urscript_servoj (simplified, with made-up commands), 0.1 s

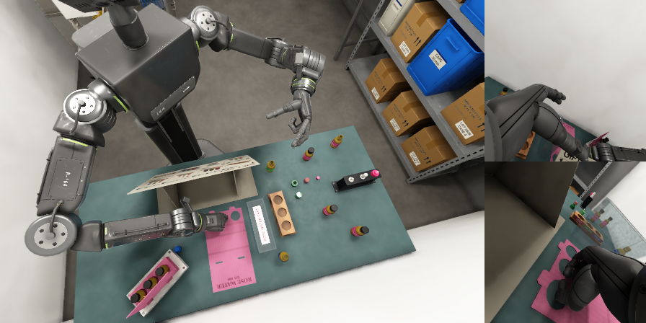R joints 73 62 -106 111 61 -27 12, 458 -194 -3, 0 0 -100, 67 74 0, 1, tips 15 28 90, 16 48 91, 5 36 59, -8 34 53, -17 33 48. L joints 46 44 -25 116 92 -55 66, 493 75 361, -21 -94 -27, -98 21 5, 81, tips 13 11 103, 20 -89 104, 5 -89 105, -8 -34 56, -18 -32 50. Torso joints 809. Base. Camera 603 -211 853, -25 28 -93, 77 64 -1
right: servoj([1.2692, 1.0842, -1.8558, 1.9302, 1.0676, -0.4782, 0.2173])
right: rq_move(251)
right: set_thumb([0.015, 0.028, 0.090])
right: set_index([0.016, 0.048, 0.091])
right: set_middle([0.005, 0.036, 0.059])
right: set_ring([-0.008, 0.034, 0.053])
right: set_little([-0.017, 0.033, 0.048])
left: servoj([0.8048, 0.7693, -0.4317, 2.0163, 1.6046, -0.9634, 1.1525])
left: rq_move(0)
left: set_thumb([0.013, 0.011, 0.103])
left: set_index([0.020, -0.089, 0.104])
left: set_middle([0.005, -0.089, 0.105])
left: set_ring([-0.008, -0.034, 0.056])
left: set_little([-0.018, -0.032, 0.050])
set_torso([0.809])
set_base([0.000, 0.000, 0.0000])

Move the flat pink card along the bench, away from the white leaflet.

right: servoj([1.2852, 1.0955, -1.8561, 1.9432, 1.0949, -0.4898, 0.2013])
right: rq_move(255)
right: set_thumb([0.016, 0.033, 0.088])
right: set_index([0.017, 0.043, 0.089])
right: set_middle([0.005, 0.036, 0.057])
right: set_ring([-0.008, 0.034, 0.052])
right: set_little([-0.017, 0.033, 0.047])
left: servoj([0.8054, 0.7696, -0.4316, 2.0171, 1.6043, -0.9636, 1.1536])
left: set_thumb([0.013, 0.010, 0.103])
left: set_ring([-0.009, -0.034, 0.056])
